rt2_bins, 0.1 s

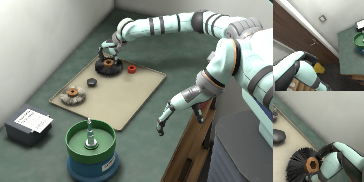R 382 -676 59, 0 -1 -100, 64 -77 0, 55, tips 13 6 104, 18 73 105, 3 73 105. L 407 135 445, 0 0 -100, -100 0 0, 81, tips 13 10 103, 18 -89 104, 3 -90 105. Base. Camera 721 784 1147, -23 -73 -64, -95 30 0

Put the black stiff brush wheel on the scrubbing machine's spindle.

0 127 128 124 128 128 128 151 128 130 128 128 124 128 128 124 128 128 128 128 128 128 128 0 128 128 128 128 128 128 128 128 128 128 128 128
